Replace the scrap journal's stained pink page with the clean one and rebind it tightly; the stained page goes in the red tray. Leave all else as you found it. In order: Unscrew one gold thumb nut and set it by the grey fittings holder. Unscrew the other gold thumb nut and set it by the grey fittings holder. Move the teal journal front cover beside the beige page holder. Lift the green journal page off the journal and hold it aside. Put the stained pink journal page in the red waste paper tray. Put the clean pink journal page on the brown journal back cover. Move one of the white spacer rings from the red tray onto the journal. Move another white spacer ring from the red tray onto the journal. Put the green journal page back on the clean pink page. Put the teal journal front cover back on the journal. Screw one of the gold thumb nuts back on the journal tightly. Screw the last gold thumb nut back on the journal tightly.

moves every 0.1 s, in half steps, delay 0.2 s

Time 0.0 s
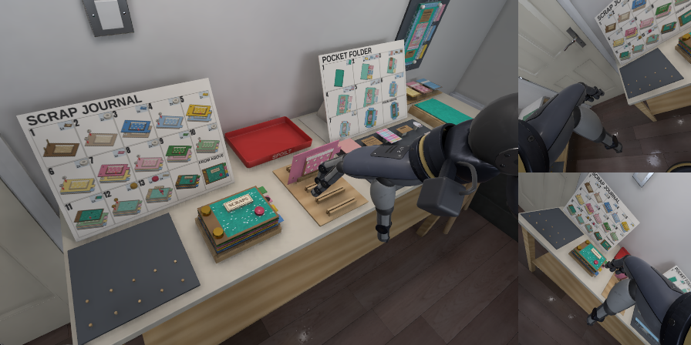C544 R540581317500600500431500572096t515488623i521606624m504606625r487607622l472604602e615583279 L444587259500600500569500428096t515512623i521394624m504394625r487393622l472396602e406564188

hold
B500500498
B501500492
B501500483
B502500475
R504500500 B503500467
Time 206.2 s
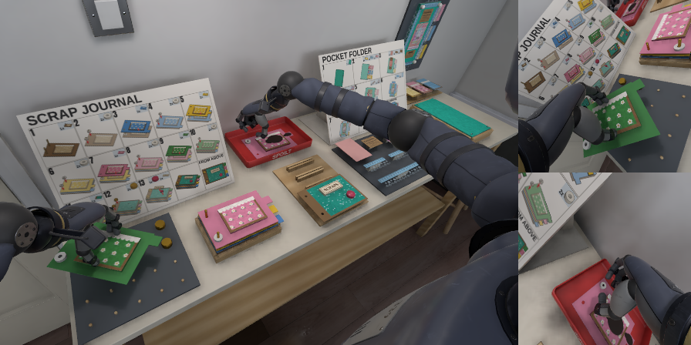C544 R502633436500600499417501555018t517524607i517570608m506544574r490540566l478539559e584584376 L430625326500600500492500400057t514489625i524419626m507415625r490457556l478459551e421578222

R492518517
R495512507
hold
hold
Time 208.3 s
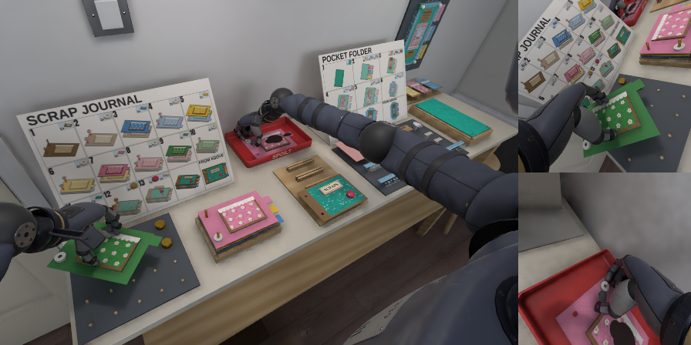C544 R500648442500600500417500556011t518528607i518564608m506544574r490540566l478539559e573589372 L430625326500600500492500400057t514489625i524419626m507415625r490457556l478459551e421578222

Rt500502500i501494500
Rt500503499
Rt500501498i500498498r500500499
Rt500503498i500497497m500500497r500500497l501500498
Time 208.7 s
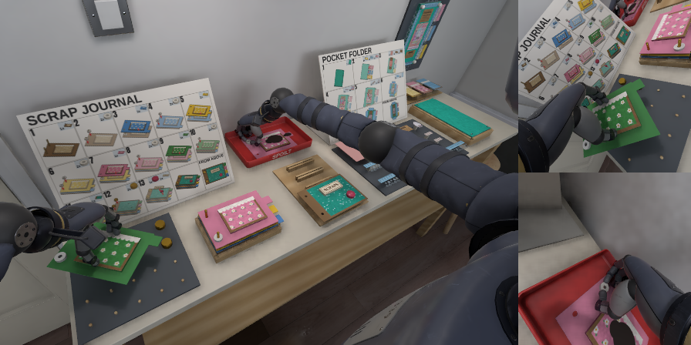C544 R500648442500600500417500556007t517529607i518559609m506544574r490540566l478539559e573589372 L430625326500600500492500400057t514489625i524419626m507415625r490457556l478459551e421578222

hold
Rt500504499i501495498m500500497r500500497l501500497
Ri501494498m500500497r500500497
R500500500m500500497l501500498
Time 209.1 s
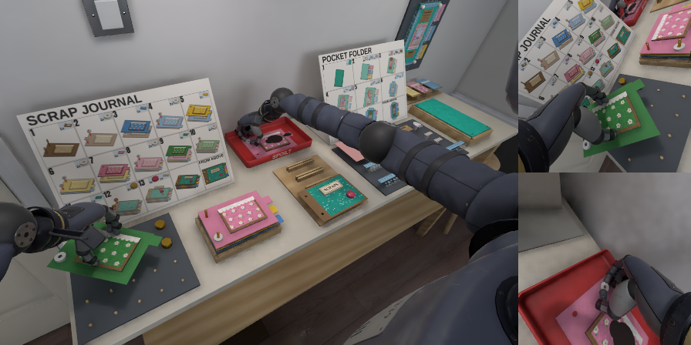C544 R500648442500600500417500556006t518531606i518560608m506544571r490540563l479539557e573589372 L430625326500600500492500400057t514489625i524419626m507415625r490457556l478459551e421578223

R500498502m500500497r500500497l500500498
R502490500
R502478496m500500497r500501498l500500498
R505466489
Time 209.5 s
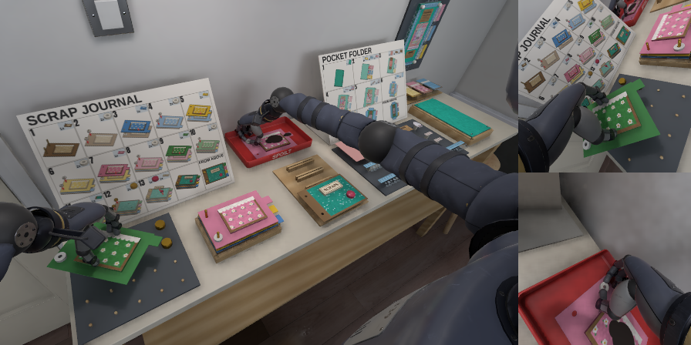C544 R500647442500600500417500556006t518531607i518560609m507544568r490540560l479539555e573589372 L430625326500600500492500400057t514489625i524419626m507415625r490457556l478459551e421578222

R509456475e554482519
R513452457500498500500m500501498r500501499l500501499
R518456438500496500500
R518468420498492500500
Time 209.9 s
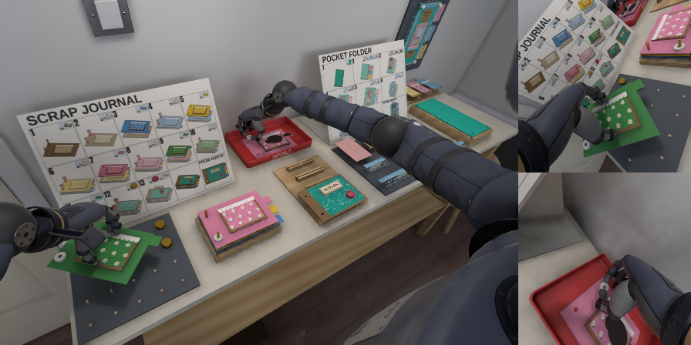C544 R501638437500600500417500556006t518531607i518560609m507544565r490541559l479540553e584586376 L430625326500600500492500400057t514489625i524419626m507415625r490457556l478459551e421578222

R519478408498490500500r500501499l500501499
R518484399498490500500
R518484397498490500500
R518486397498490500500e553492498
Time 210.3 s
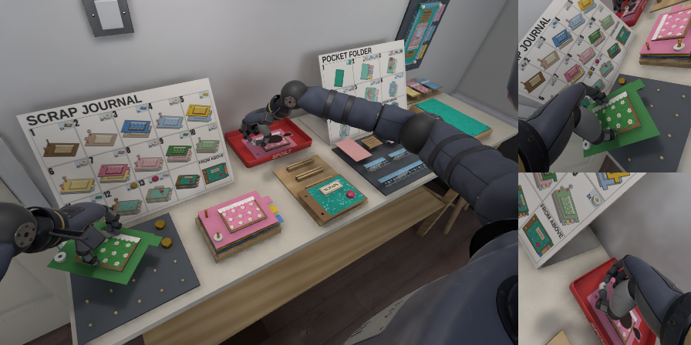C544 R505633419500600501414500551006t518531607i518560609m507545564r490542558l478541552e601586377 L430625326500600500492500400057t514489625i524419626m507415625r490457556l478459551e421578222

R518486397498490500500
R510486398498490500500
R498488403498488500500
R479492411498488500500
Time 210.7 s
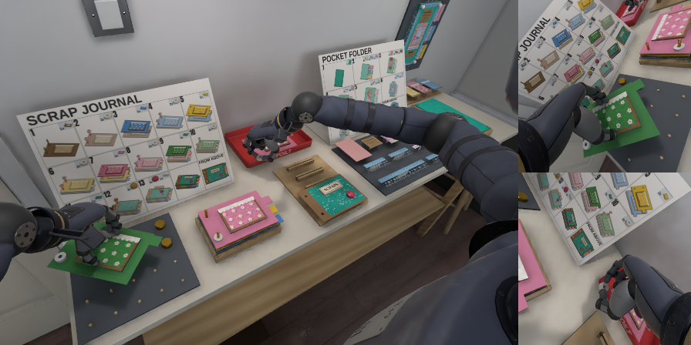C544 R509630397500600500411500545006t518531607i518560609m507545564r490542558l478541552e611585376 L430625326500600500492500400057t514489625i524419626m507415625r490457556l478459551e421578223

R457494418498488500500
R441498424498490498500
R428500429500490498500e425504503
R422500432500488500500e419500500
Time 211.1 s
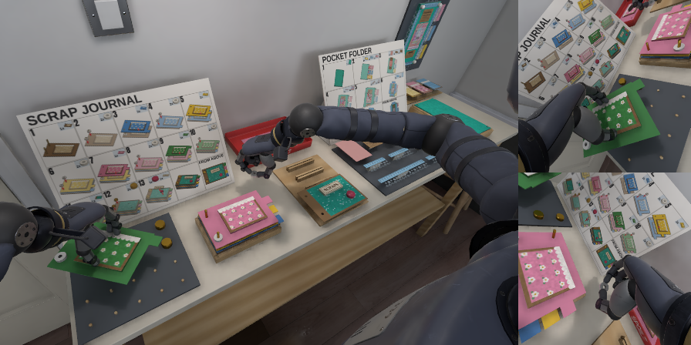C544 R501628379500600500407500537006t518531607i518560609m507545564r490542558l478541552e604586377 L430625326500600500492500400057t514489625i524419626m507415625r490457556l478459551e421578223

R420500432500488500500e416502496
R425500437500490500500e420502492
R433498442500490502500
R447498455500492502500
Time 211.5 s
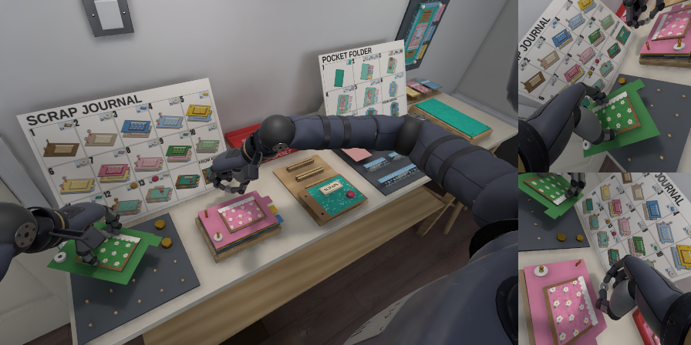C544 R485629364501600500404501530006t518531607i518560609m507545564r490542558l478541552e586586376 L430625326500600500492500400057t514489625i524419626m507415625r490457556l478459551e421578223

R465500470500494500500
R482500484
R493500493
R498500498500500502500
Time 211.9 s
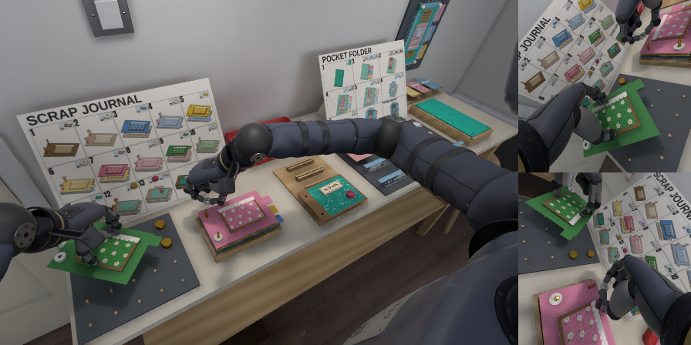C544 R476629357501600500403501525006t518531607i518560609m507545564r490542558l478541552e577587374 L430625326500600500492500400057t514489625i524419626m507415625r490457556l478459551e421578223

hold
R502500500
R502500498
R500502496
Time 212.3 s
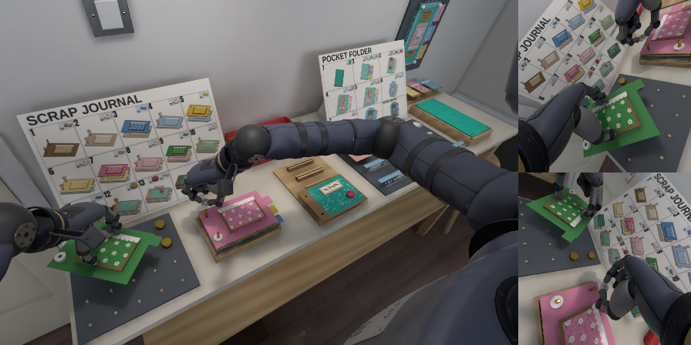C544 R476629357500600500403500525006t518531607i518560609m507545564r490542558l478541552e577587374 L430625326500600500492500400057t514489625i524419626m507415625r490457556l478459551e421578223

R501504492
R502506486
R502508486
R501508490
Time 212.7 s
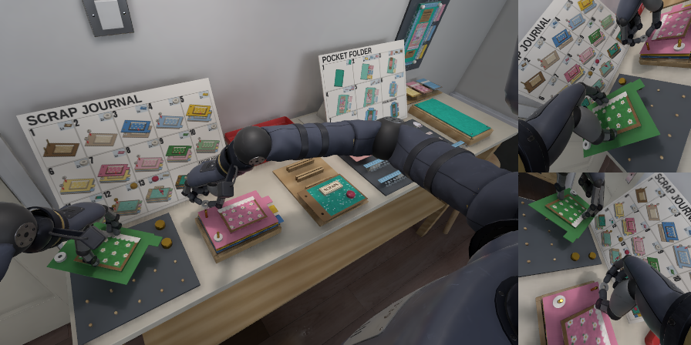C544 R476629355500600500403500525006t518531607i518560609m507545564r490542558l478541552e577588374 L430625326500600500492500400057t514489625i524419626m507415625r490457556l478459551e421578222

R500508496
R502510498
R502514500
R500518500
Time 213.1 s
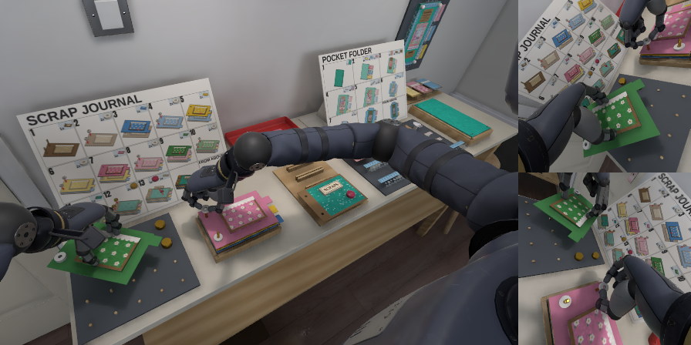C544 R476631354500600500403500525006t518531607i518560609m507545564r490542558l478541552e577589373 L430625326500600500492500400057t514489625i524419626m507415625r490457556l478459551e421578222

R500522500
R500522500
R500516500
R500510500
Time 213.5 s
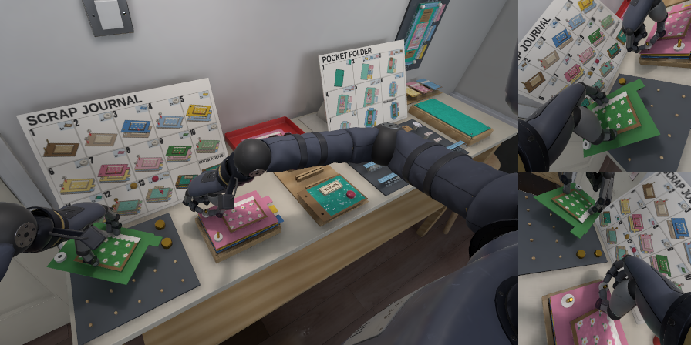C544 R476636354500600500403500525006t518531607i518560609m507545564r490542558l478541552e577591373 L430625326500600500492500400057t514489625i524419626m507415625r490457556l478459551e421578222

R500506500
hold
hold
hold
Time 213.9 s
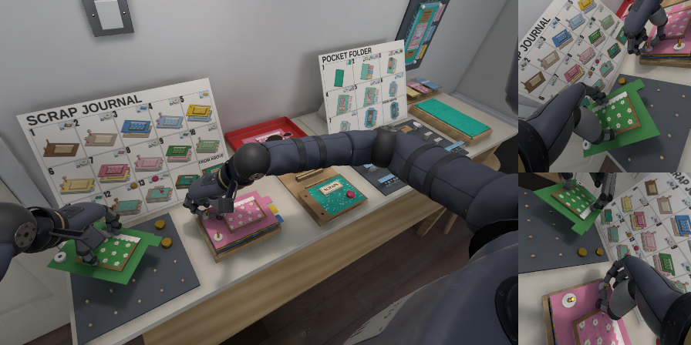C544 R476637354500600500403500525006t518531607i518560609m507545564r490542558l478541552e577592372 L430625326500600500492500400057t514489625i524419626m507415625r490457556l478459551e421578223

Rt500501499i501497499
Rt500500501i500499500
Rt500498500i500502500
Rt500497500i499503500
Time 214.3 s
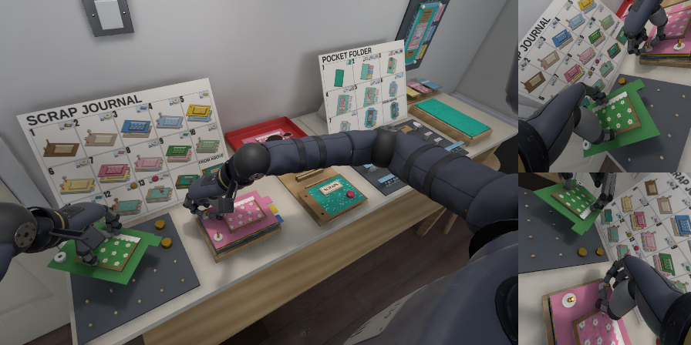C544 R476637354500600500403500525006t518531607i518560609m507545564r490542558l478541552e577592372 L430625326500600500492500400057t514489625i524419626m507415625r490457556l478459551e421578223

Rt500495501i499505500
Rt499493500i499509499m500499503r500500502l500500502
Rt499493499i499510499m500499505r500498503l500499504
Rm500499507r500499506
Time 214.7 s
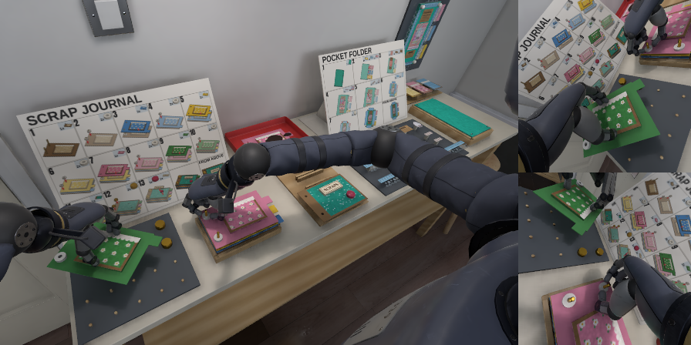C544 R476637354500600500403500525014t518526608i517565609m507545564r490542558l478541552e577592372 L430625326500600500492500400057t514489625i524419626m507415625r490457556l478459551e421578222

Rm500500506l501498505
Rm500500505r500500504l501499503
Rl501499503
Rr500500502
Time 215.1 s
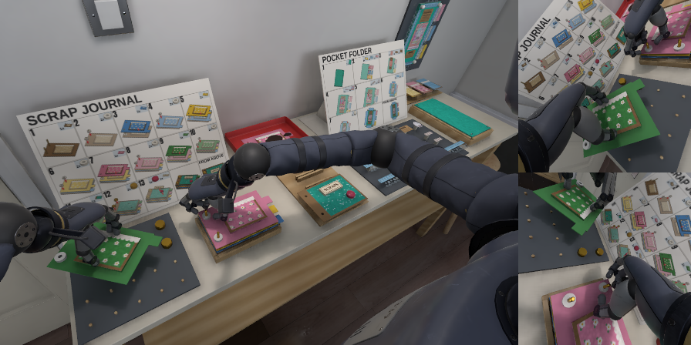C544 R476637354500600500403500525022t517521606i516573608m507544572r490541564l479539558e577592372 L430625326500600500492500400057t514489625i524419626m507415625r490457556l478459551e421578222

R502496500
R502490500
R502480500
R504470500500502500500
R515464506500506500500m500500501
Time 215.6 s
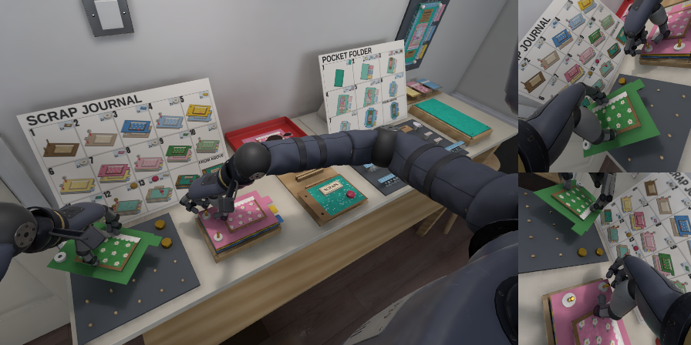C544 R476636354500600500403500525022t517521606i516573608m507544574r490541566l479539559e577591373 L430625326500600500492500400057t514489625i524419626m507415625r490457556l478459551e421578222

R535462510500512500500
R558468517500520498500e544480515
R578476523500528500500e563482516
R585482526500532500500
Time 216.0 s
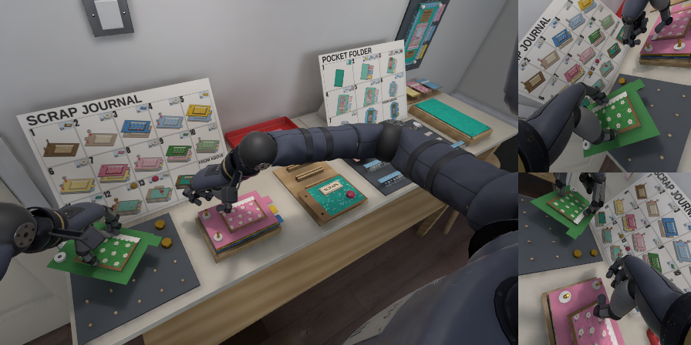C544 R481629356500600500405500531022t517521606i516573608m507544574r490541566l479539559e583588375 L430625326500600500492500400057t514489625i524419626m507415625r490457556l478459551e421578222

R582486524500530500500
R566490520500524498500
R545494513500518498500
R525496507498510498500
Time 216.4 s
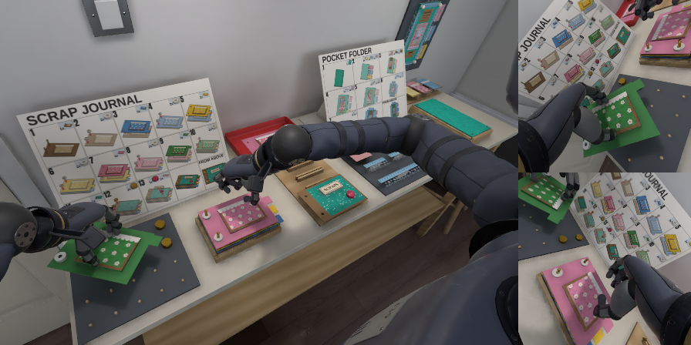C544 R499625361499600500414499551022t517521606i516573608m507544575r490541566l479539559e597586377 L430625326500600500492500400057t514489625i524419626m507415625r490457556l478459551e421578223

hold
hold
R500500500
hold
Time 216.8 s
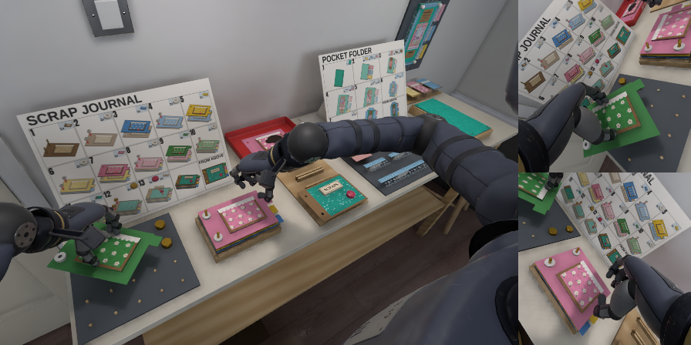C544 R503624362500600499418500557022t517521606i516573608m507544575r490541566l479539559e599586377 L430625326500600500492500400057t514489625i524419626m507415625r490457556l478459551e421578222

R506500503500502500500
R515500506500504500500
R531498512500506500500 L506498503500498500500
R550498520500510500500 L513496506500496500500
R569498528500514500500 L527494509500490500500
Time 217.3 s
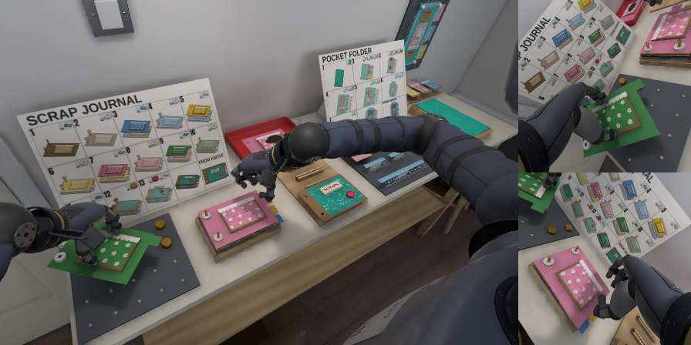C544 R505624363500600500419501558022t517521606i516573608m507544575r490541566l479539559e602586377 L430625326500600500492500400057t514489625i524419626m507415625r490457556l478459551e421578223

R585498532500518500500e586484490 L542490515500484500500
R594498538500520500500 L560488521500478500500
R598500540500522500500 L575486529500474500500
R600508540500522500500 L584486534500472502500
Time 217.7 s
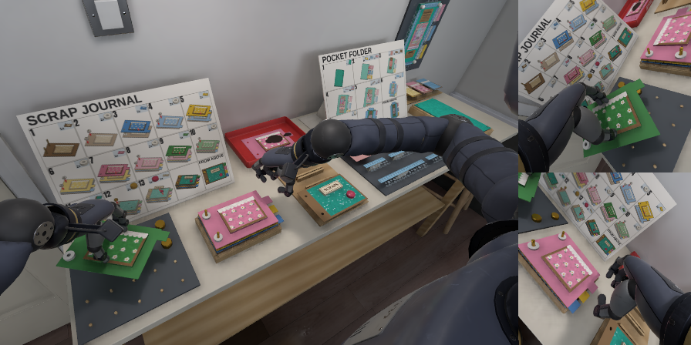C544 R521623370500600500426500567022t517521606i516573608m507544575r490541566l479539559e620583375 L437624328500600500501500400057t514489625i524419626m507415625r490457556l478459551e420580227

R598516540500522498500 L588488537500470502500
R594524538500520498500 L590492537500470500500
R588532537500520500500 L592496539500470500500e515524613
R577538533500518500500 L592498541500470500500e526522622
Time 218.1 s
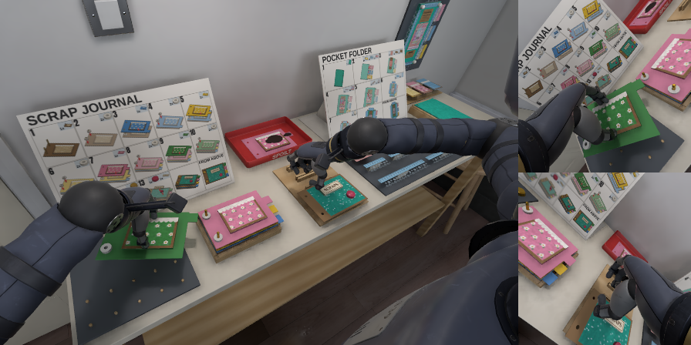C544 R542626378500600500438500578022t517521606i516573608m507544575r490541566l479539559e640582366 L455621336500600500522500403057t514489625i524419626m507415625r490457556l478459551e420586245

R561540528500514500500 L593498544502472500500e537522625
R544540519500510500500 L592500541500472500500
R527534511500506498500 L590498541500474500500
R513524506500504498500 L582500538500476500500
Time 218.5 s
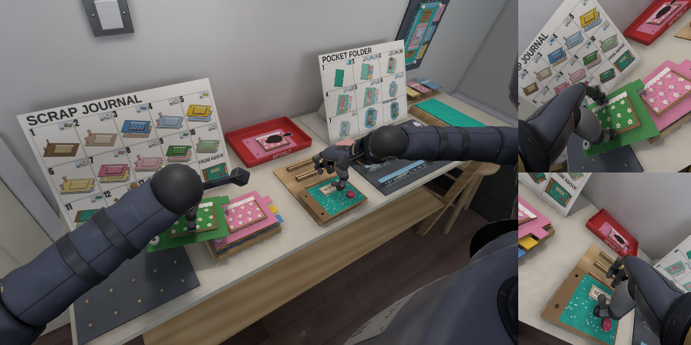C544 R557634385500600500447500585022t517521606i516573608m507544575r490541566l479539559e652580358 L474621345500600501543501410057t514489625i524419626m507415625r490457556l478459551e428590271

R504516500500502500500 L572504535500482500500e558502588
R500510498 L559506527500488500500e542484566
L544506521502492500500e531480546
R500500500 L529506514
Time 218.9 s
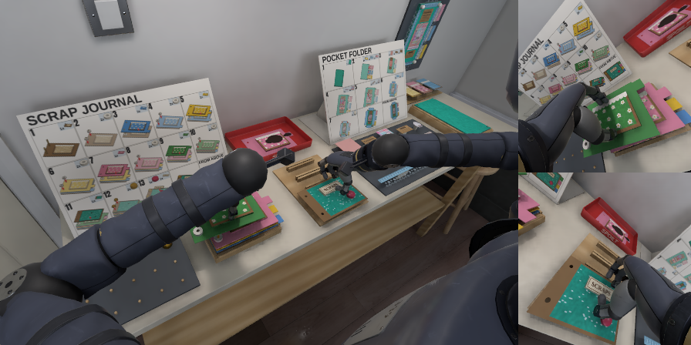C544 R560639386500600500449500586022t517521606i516573608m507544575r490541566l479539559e653581357 L491621353500600500557500417057t514489625i524419626m507415625r490457556l478459551e440591291

L517506508500500500500
L507504505
hold
hold
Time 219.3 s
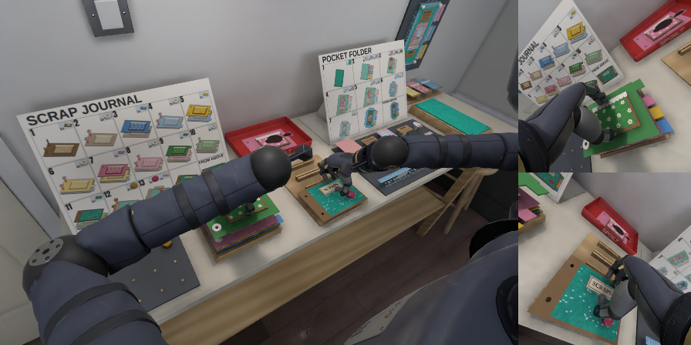C544 R560639386500600500449500586022t517521606i516573608m507544575r490541566l479539559e653581357 L497623356499600501559501419057t514489625i524419626m507415625r490457556l478459551e443590295

hold
L500502498
L500504498500498500500
L498506498
L498506498500498500500
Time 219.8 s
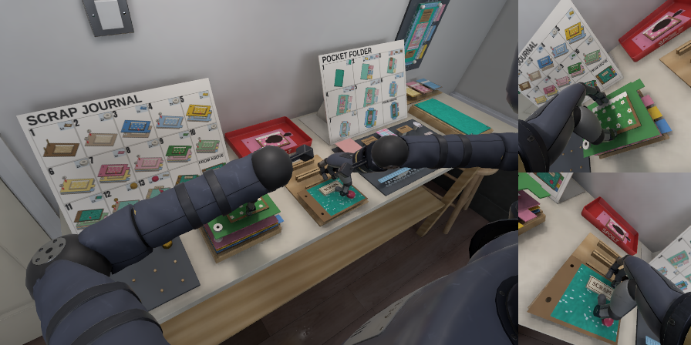C544 R560639386500600500449500586022t517521606i516573608m507544575r490541566l479539559e653581357 L497623355499600501559501419057t514489625i524419626m507415625r490457556l478459551e443590295

L498510498
L500512500
L500512500
L500512500
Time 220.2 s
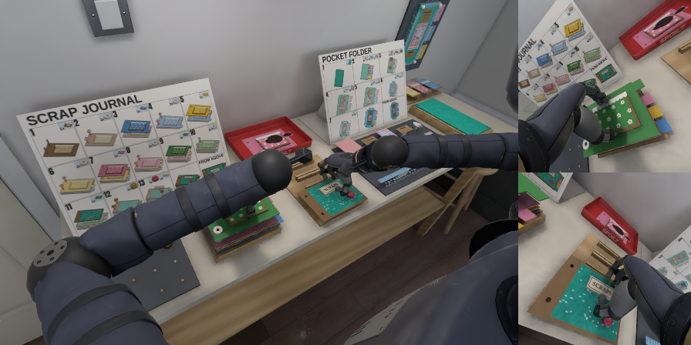C544 R560639386500600500449500586022t517521606i516573608m507544575r490541566l479539559e653581357 L497625355499600501560501420057t514489625i524419626m507415625r490457556l478459551e443592294

L500510500
L500506500
hold
hold
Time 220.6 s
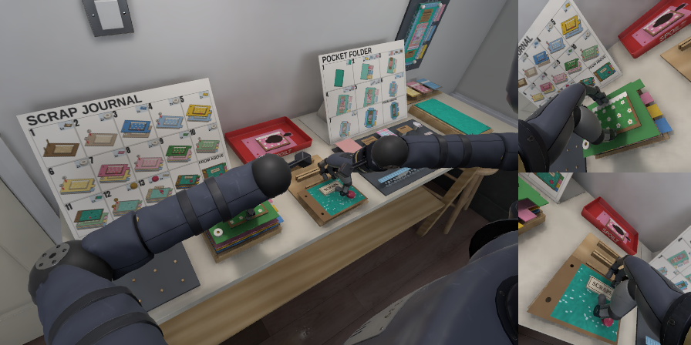C544 R560639386500600500449500586022t517521606i516573608m507544575r490541566l479539559e653581357 L497627355499600501560501420057t514489625i524419626m507415625r490457556l478459551e443593294

hold
L502500500
L500500500
hold
L498500500
L498500500
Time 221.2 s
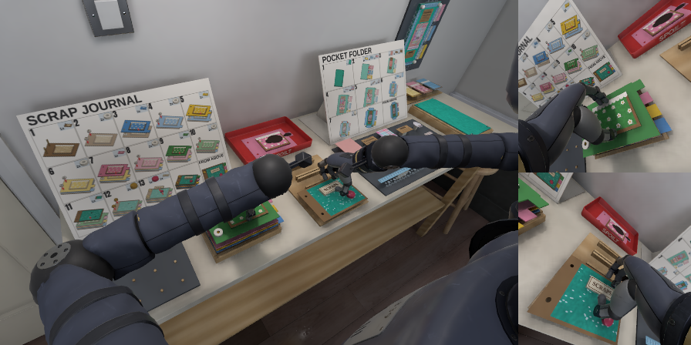C544 R560639386500600500449500586022t517521606i516573608m507544575r490541566l479539559e653581357 L497627355499600501560501420057t514489625i524419626m507415625r490457556l478459551e443593294

L498500498
L500500496
hold
L502500498
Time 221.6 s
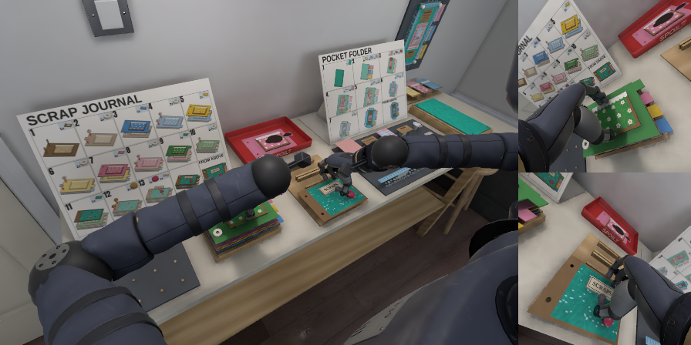C544 R560639386500600500449500586022t517521606i516573608m507544575r490541566l479539559e653581357 L496628355499600501560501420057t514489625i525419626m507415625r490457556l478459551e443593293

L502500500
L502500502
L500498502
hold
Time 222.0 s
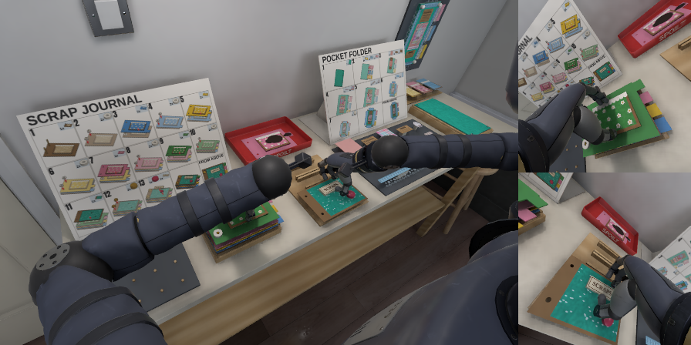C544 R560639386500600500449500586022t517521606i516573608m507544575r490541566l479539559e653581357 L497628355499600501560501420057t514489624i525419626m507415625r490457556l478459551e443593294

L498500500
L498504498
hold
L500500500
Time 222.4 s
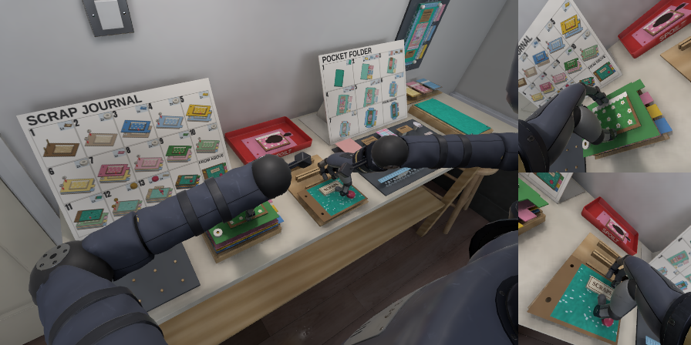C544 R560639386500600500449500586022t517521606i516573608m507544575r490541566l479539559e653581357 L497628355499600501560501420057t514489625i524419626m507415625r490457556l478459551e443593294

hold
hold
L500502500
hold
L500506500
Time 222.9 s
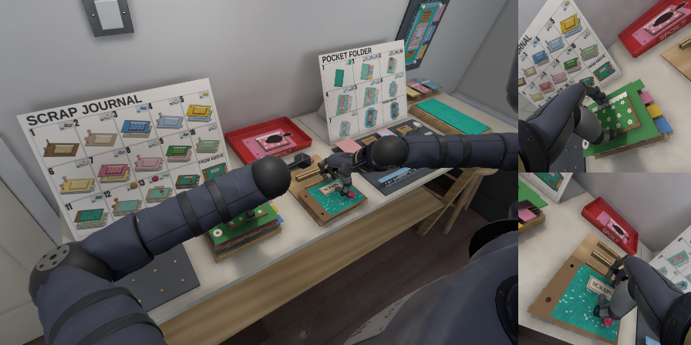C544 R560639386500600500449500586022t517521606i516573608m507544575r490541566l479539559e653581357 L497628355499600501560501420057t514489625i524419626m507415625r490457556l478459551e443593293

L500506500
L500506498
L500504498
hold
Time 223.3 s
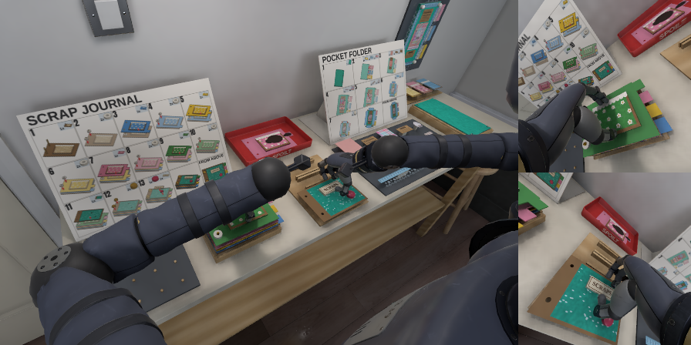C544 R560639386500600500449500586022t517521606i516573608m507544575r490541566l479539559e653581357 L497629355499600501560501420057t514489625i524419626m507415625r490457556l478459551e443594293

hold
hold
R500504500 Lt503473495i498512498m499513497r500500501
R500508498500498500500 Lt502487499i499503500m499506499r500502504l500500502
R498512498 Lt501503500i499493500m499497500r500502507l501503505
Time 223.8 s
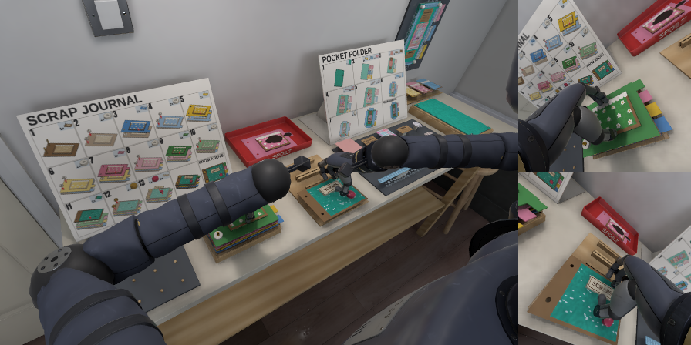C544 R560639386500600500449500586022t517521606i516573608m507544575r490541566l479539559e653581357 L497630355499600501560501420057t514489625i524419626m507415625r490457556l478459551e443594293

R500514498500498500500 Lt501509500i500490500m500494500r500502508l500502504
R500514498 Lt501511500i500489500m500494500
R500512500500498500500 L500498500t500508500i500494500m500496500r500501503l500500502
R498510500 L500494500m500499500r500500502
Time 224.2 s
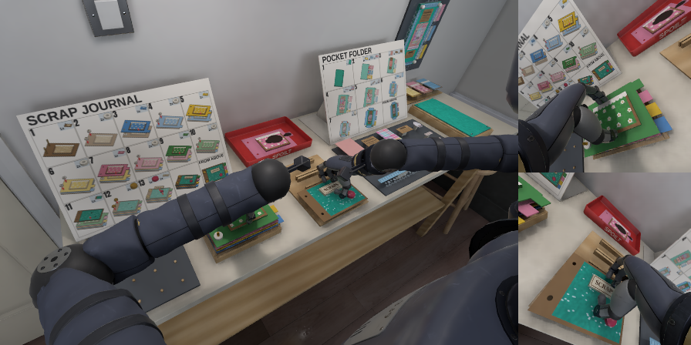C544 R560642385500600500448500585022t517521606i516573608m507544575r490541566l479539559e653582357 L497630355499600501560501420071t515495625i524410626m506409625r490459564l478461556e443594293

L498488500i500501500
L491474495500504500500t500499500r500500501l501500502
L479462489500508500500e476472485
L456462481500520500500
